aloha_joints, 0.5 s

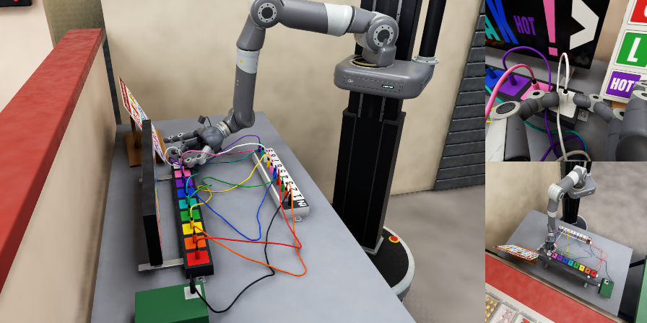R joints 50 72 -7 103 129 77 -102, 540 -494 854, 83 -41 -39, -45 -89 -2, 22, tips 0 -24 158, 30 122 160, 0 22 160, -30 124 158. Torso joints 877. Base. Camera 1479 369 1535, -74 -47 -48, -53 85 -1
[0.880, 1.248, -0.114, 1.802, 2.248, 1.344, -1.778, 0.15, 0.000, -0.024, 0.158, 0.030, 0.122, 0.160, 0.000, 0.022, 0.160, -0.030, 0.124, 0.158, 0.877, 0.000, 0.000, 0.000]

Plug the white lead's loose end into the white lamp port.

[0.902, 1.190, -0.144, 1.932, 2.181, 1.442, -1.829, 0.14, 0.000, -0.024, 0.158, 0.030, 0.126, 0.156, 0.000, 0.022, 0.160, -0.030, 0.124, 0.157, 0.877, 0.000, 0.000, 0.000]
